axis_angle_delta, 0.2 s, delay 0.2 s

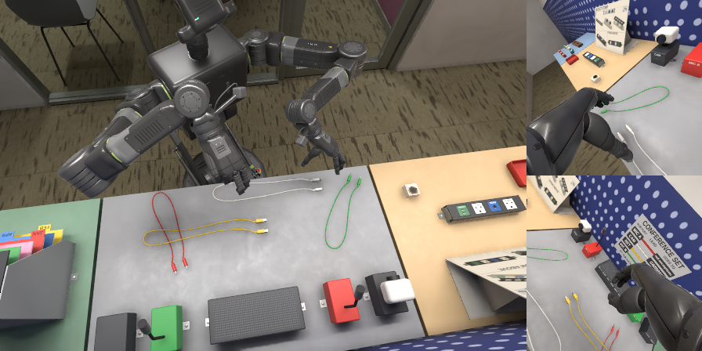R 438 -156 1192, 3 1 -100, 100 -7 3, 24, tips 17 47 122, 21 86 125, 4 86 125, -9 33 67, -19 34 61. L 500 139 994, 17 -20 -97, -77 -64 0, 96, tips 15 12 123, 21 -106 124, 4 -106 125, -13 -107 122, -28 -104 102. Base. Camera 734 -307 1851, -34 28 -90, 61 79 2

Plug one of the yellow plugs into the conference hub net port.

right position: 0.9 1.8 -9.9; rotation: 0.19 -0.45 -0.87 11.1; gripper: 2.4; thumb: 0.0 0.0 0.0; middle: 0.0 0.0 0.0; ring: 0.0 0.0 0.0; little: 0.1 0.0 0.0
left position: 0.0 0.0 0.0; index: 0.0 0.0 0.0; middle: 0.0 0.0 0.0; little: 0.0 0.0 0.0
base: 0.0 0.0 0.0
